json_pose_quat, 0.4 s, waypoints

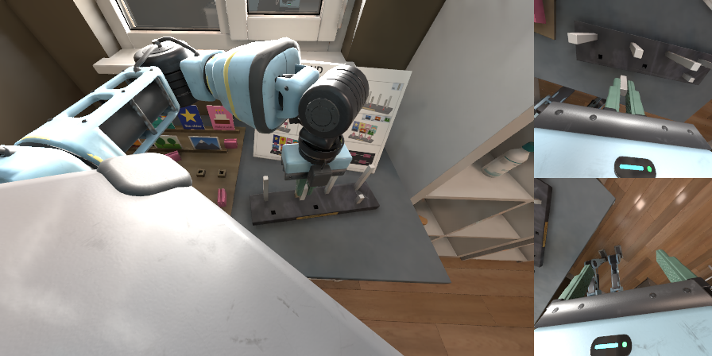R 375 -270 287, 1 1 -100, -1 -100 -1, 110. L 412 111 145, -1 1 -100, 70 -71 -1, 11. Base. Head 38 54. Camera 191 45 482, 46 36 -81, 61 -79 0
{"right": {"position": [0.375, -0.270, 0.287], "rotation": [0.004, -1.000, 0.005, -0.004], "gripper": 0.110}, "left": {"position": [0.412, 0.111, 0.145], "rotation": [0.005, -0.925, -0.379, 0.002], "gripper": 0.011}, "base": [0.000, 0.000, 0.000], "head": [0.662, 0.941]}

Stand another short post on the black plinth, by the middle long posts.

{"right": {"rotation": [0.000, -1.000, 0.001, 0.000]}, "left": {"position": [0.455, 0.078, 0.090], "rotation": [0.002, -0.922, -0.388, -0.004], "gripper": 0.000}, "base": [0.000, 0.000, -0.001]}
